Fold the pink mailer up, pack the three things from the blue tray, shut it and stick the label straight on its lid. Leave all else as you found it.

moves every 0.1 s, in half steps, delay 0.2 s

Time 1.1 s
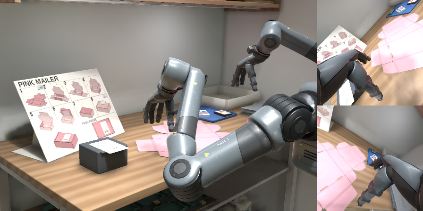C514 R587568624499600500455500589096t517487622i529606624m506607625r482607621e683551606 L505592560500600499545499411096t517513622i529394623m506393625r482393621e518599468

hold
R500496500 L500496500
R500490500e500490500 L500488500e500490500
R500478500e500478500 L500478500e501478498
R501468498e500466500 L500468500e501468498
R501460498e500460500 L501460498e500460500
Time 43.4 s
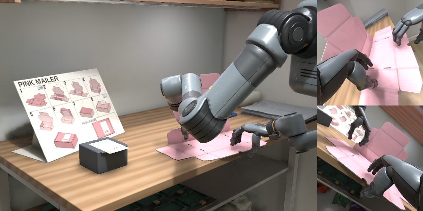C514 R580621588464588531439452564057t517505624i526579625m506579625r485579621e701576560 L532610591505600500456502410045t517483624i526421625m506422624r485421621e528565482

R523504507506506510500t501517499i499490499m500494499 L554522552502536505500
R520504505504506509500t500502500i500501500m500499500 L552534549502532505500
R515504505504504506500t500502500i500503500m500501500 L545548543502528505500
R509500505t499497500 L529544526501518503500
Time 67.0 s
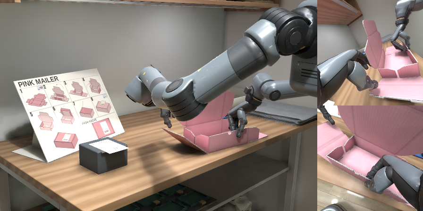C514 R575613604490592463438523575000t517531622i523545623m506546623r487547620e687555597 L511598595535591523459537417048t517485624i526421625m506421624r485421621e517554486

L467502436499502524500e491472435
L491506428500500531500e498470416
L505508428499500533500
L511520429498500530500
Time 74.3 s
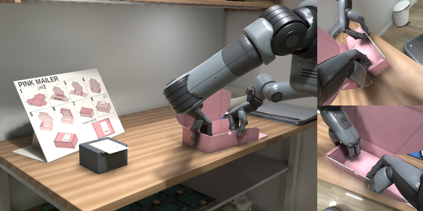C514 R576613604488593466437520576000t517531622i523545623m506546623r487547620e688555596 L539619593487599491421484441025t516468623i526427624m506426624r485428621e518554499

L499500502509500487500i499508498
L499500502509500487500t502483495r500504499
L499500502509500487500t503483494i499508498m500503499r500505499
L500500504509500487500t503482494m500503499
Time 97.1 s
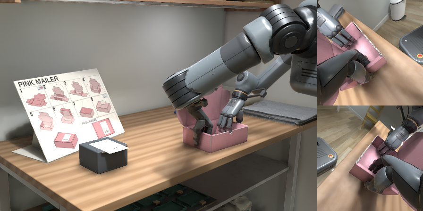C514 R578617627505600504423506437029t517530623i526575624m506576624r485574621e655516612 L539619593474594480424467444005t517459622i525438623m506437622r486439621e517551505

R498502504490500511500t501512497m500498500r500498500
R496502503490500511500t501513497i499492499m500497500
R497502501490500511500r500498500
R497502501490500511500t501514496i499491498m500497500r500498500
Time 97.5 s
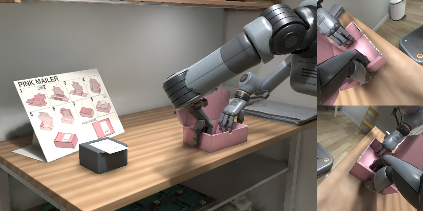C514 R578617627496600497423495437025t517532622i526573624m506574624r485573621e659521612 L539620593473594480424467444005t517459622i525438623m506437622r486439621e517551505

Rt502516495i499491498m500496499r500498500
R495504497496500503500t502516495i499491498r500498500
Rt502517494i499490498m500496499r500497500
Rt502518494
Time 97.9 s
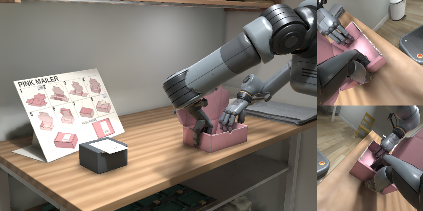C514 R579617627491599493423489437021t517534622i526570624m506571623r485571621e660523612 L539620593473594480424467444005t517459622i525438623m506437622r486439621e517551505

Rt502519493i499490497
R494502499496500504500t503520493i499490497r500497499
R496502500491500509500t503521492i499489497m500497499r500497499
R497502501490500511500t503521492
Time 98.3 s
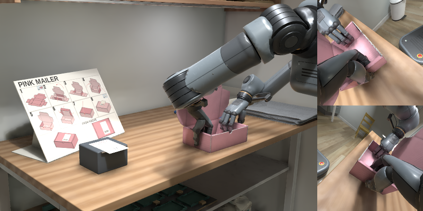C514 R579617627490599492423487438019t517534622i526569624m506570623r485570621e661524612 L539620593473594480424467444005t517459622i525438623m506437622r486439621e517551505

R499502502489500512500t503522492i499488497m500496499
R499500502489500512500t503522492r500496499
R497500501489500512500t503521491i499487496m500495498
R496500500491500509500t504522491i499485496m500494499r500496499
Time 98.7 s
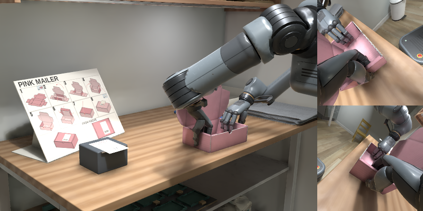C514 R579617628481597484425475439013t517539621i525568624m506569623r485569621e663528611 L538620593473594480424467443005t517459622i525438623m506437622r486439621e517551505

Rt504522491m500494499r500496499
Ri499486496r500496499
Rt504522490i499487495m500495498r500496499
R492500494500498500500t504521491m500496499r500498500
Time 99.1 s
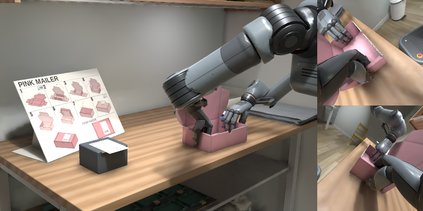C514 R580617629478596482425471440005t517542621i525562623m506565623r486566620e664530611 L538620593473594480424467443005t517459622i525438623m506438622r486439620e517551505

R490500493506498492500t503514495i500493498m500499500r500499500
R488502492514498482500t502508498i500496499m500501501r500500501
R487500491516500477500t502505499i500498500m500502501
R487500491517500475500t501503500i500499500
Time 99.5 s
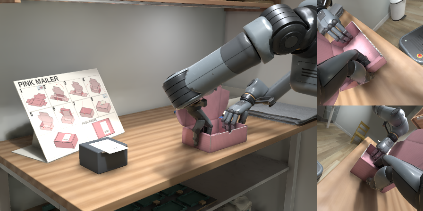C514 R580617628484598487424480438006t517541622i525562623m506564623r486565620e663527611 L538620593473594480424467443005t517459622i525438623m506438622r486439620e517551504

R488502492519498476500t501503499i500501500m500502500
R488504494519498476500t500503499i500502500m500502500
R489506495519500476500t501504498
R490506493519500476500t501504499i500502501
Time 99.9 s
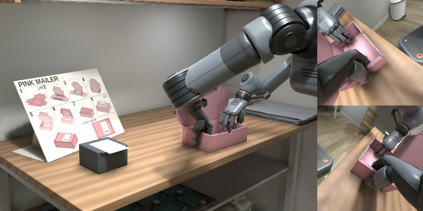C514 R579617628502600501422502437010t517538623i525563623m506566623r486565621e657519612 L538620592473594480424467443005t517459622i525438623m506438622r486439620e517551505

R491508495514498480500
R493506496509498487500t501504499i500501500
Rm500501501
Rt500505499i500501500
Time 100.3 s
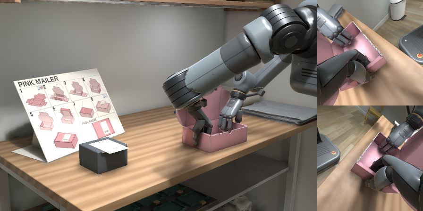C514 R578617627515598512424519438014t517536623i525565624m506567624r486565621e650513611 L538620592473594480424467443005t517459622i525438623m506438622r486439620e517551505

R498502504 L498502504500500500500
hold
hold
Ri500499500m500499500
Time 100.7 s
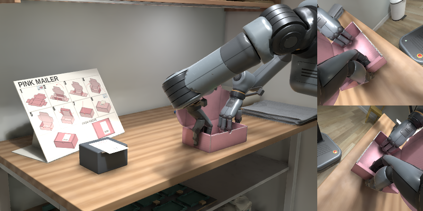C514 R578617628516598512424520438014t517536623i525566624m506568624r486565621e650512611 L538619593474594481425467443005t517459622i525438623m506437622r486439621e517551504

R499502497
hold
R496504494
R498506490503500499500
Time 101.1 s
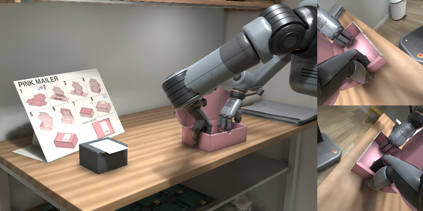C514 R578617628516598512424520438013t517536623i525565624m506567624r486565621e650512611 L538619593473594481425467443005t517459622i525437623m506437623r486439621e517551504

hold
R498504495
hold
hold
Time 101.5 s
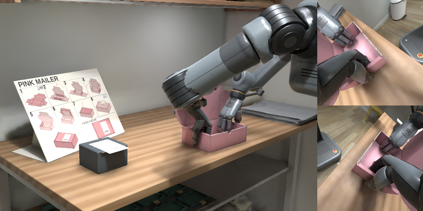C514 R578617627516598514424521438015t516535624i525565624m506567624r486565621e650511611 L538619593473594481425467443005t517459622i525437623m506437623r486439621e517551505

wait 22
Ri500501500
Rt501496500i501507501m500506500r499506501
Rt501480501i502518501m500516500r499513502
R499502497500500500500t501469500i502524500m500522500r498525500
R499492502t501472500i502520500 L501504498
R501478503m500511500r499514499
R500458500t500493499 L501506498
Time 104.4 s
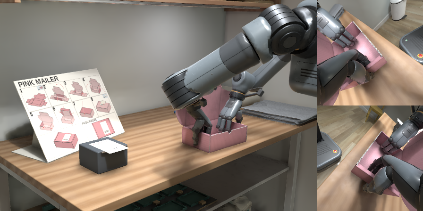C514 R578617627516598514424521438062t517509624i527587625m506587625r484586622e649511611 L538619593474595481424467443005t517459622i525437623m506437623r486439621e517551504

R499440502m500502500 L497506496
R499432502 L474506489498496499500
R502436501 L449506481498492499500t504474487
R500450500 L436506476499492502500
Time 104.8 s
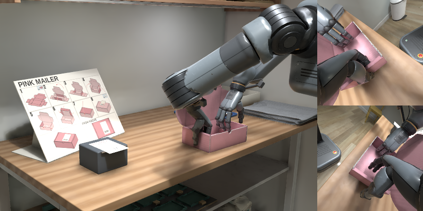C514 R578605627516598514424521438072t517503623i528591625m506592625r483591621e652502612 L536619593474595480425468442005t517458622i525437623m506437623r486438621e517551504

R497468501 L434506476499492502500
R497484501 L434506476497492501500
L434506476497490501500
L434506476497490501500
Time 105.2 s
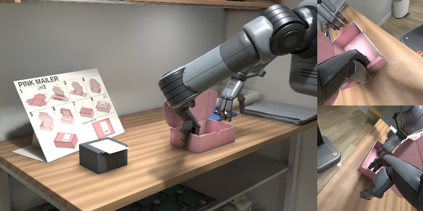C514 R578597627516598514424521438073t517502623i528591625m506591625r483591621e653496612 L523619588475595479428467438005t517458622i525437623m506437623r486438621e514548499

L434506476500492500500
L434506476500492500500
L438506477497490501500
L451506482497492501500
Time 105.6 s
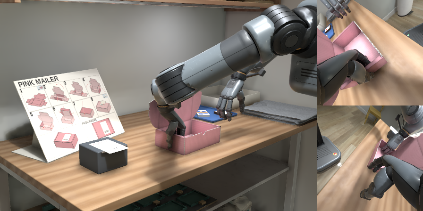C514 R578597627516598514424521438073t517502623i528591625m506591625r483591621e653496612 L508619583477595477433468433005t517458622i525437623m506437623r486438621e512546495

L466506487
L481506493
hold
hold
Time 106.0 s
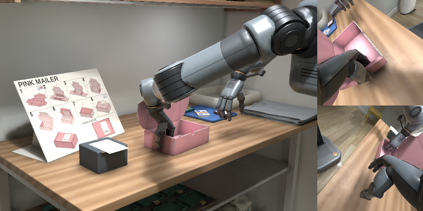C514 R578597627516598514424521438073t517502623i528591625m506591625r483591621e653496612 L503619581478595477435468431005t517458622i525437623m506437623r486438621e511544494

L497506496
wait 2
R500500500
hold
R500498500
hold
R500500500
hold
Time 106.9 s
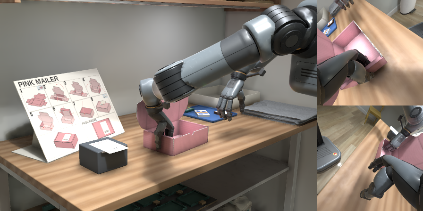C514 R578597627516598514424521438073t517502623i528591625m506591625r483591621e653496612 L503619581477595477435467431005t517458622i525437623m506437623r486438621e511544494

R520500505499508502500 Lt502486494i499507498m500503499r500502499
R557500516496522503500 L499506497t500499500i500501500m500501500r500501500
R584498525493532505500 Lt500501500i500499500m500499500r500499500
R592498526492534507500e603500509 L503504499t500501500i500498500m500498500r500498500
R593498525493534505500e609502501 Lt500501499i500497500m500497500r500497500
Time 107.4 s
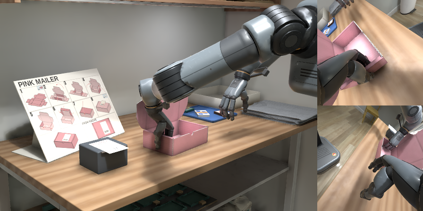C514 R589597629515598509416518449073t517502623i528591625m506592625r483591621e665493613 L503619581477595476435467431008t516461623i525437623m506437623r486438621e511544494

R591496524493532505500 Lt500501499i500496500m500496500r500496500
R591496524493532505500 Lt500513500i501490501m500492501r499493500
R591498524493534505500 Lt501517501i501487502
R593498525493534505500e591508475 L500496500t501513501i501485502m500496502
